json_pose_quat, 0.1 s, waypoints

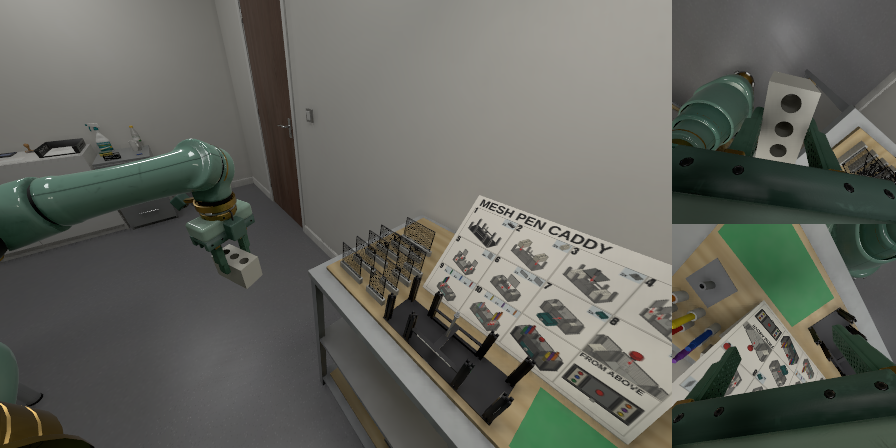R 430 -328 278, -1 0 -100, -57 82 0, 110. L 396 378 209, 0 0 -100, 100 -10 0, 46. Base. Camera 150 34 546, 76 33 -56, 39 -92 0
{"right": {"position": [0.430, -0.328, 0.278], "rotation": [0.006, 0.301, -0.954, 0.000], "gripper": 0.110}, "left": {"position": [0.396, 0.378, 0.209], "rotation": [0.001, 0.740, 0.673, 0.001], "gripper": 0.046}, "base": [0.000, 0.000, 0.000]}

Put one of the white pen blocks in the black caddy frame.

{"right": {"position": [0.431, -0.328, 0.277], "rotation": [0.001, 0.299, -0.954, 0.002]}, "left": {"position": [0.397, 0.379, 0.208], "rotation": [0.001, 0.740, 0.672, 0.001], "gripper": 0.036}, "base": [-0.002, -0.042, 0.145]}
